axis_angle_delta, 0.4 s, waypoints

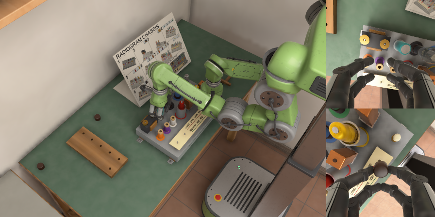R 346 75 140, 0 -1 -100, -82 -58 1, 22, tips 19 -18 146, 18 20 146, -18 5 142, -18 -5 142. L 473 269 180, 0 0 -100, 19 -98 0, 25, tips 18 20 146, 18 -21 146, -18 -20 147, -18 20 146. Base. Camera -32 921 1341, 35 -47 -81, -79 -61 1

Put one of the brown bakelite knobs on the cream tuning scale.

right position: -0.1 0.2 -2.1; rotation: 0.71 0.03 -0.70 0.9; gripper: 0.7; thumb: 0.0 2.3 -1.0; index: 0.0 -3.2 -1.5; middle: 0.0 -1.6 -0.9; ring: 0.0 1.6 -0.9
left position: 0.0 -0.1 0.1; rotation: 0.49 -0.16 -0.86 0.7; gripper: 2.5; thumb: 0.0 0.0 0.0; index: 0.0 0.0 0.0; middle: 0.0 0.0 0.0; ring: 0.0 -0.1 0.0
base: 0.0 0.0 0.0
